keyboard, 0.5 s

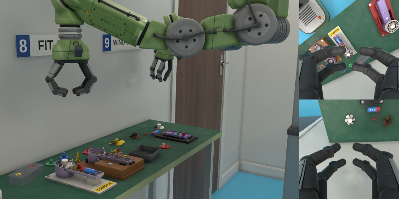R 46 220 1673, -20 97 12, -52 0 -86, 23, tips 18 -24 145, 18 15 144, -18 15 144, -18 -15 144. L -203 178 964, 0 100 0, -91 0 -40, 22, tips 18 25 131, 18 -14 130, -18 -14 130, -18 14 130. Base. Camera 1255, 0 19 98, 100 -2 0

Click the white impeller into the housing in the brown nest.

R> a1 f6 w1 z10 thumb 0 3 0 L> a25 f5 s18 q30 x13 thumb 0 -9 0 index 0 3 -1 middle 0 3 -1 ring 0 -3 -1
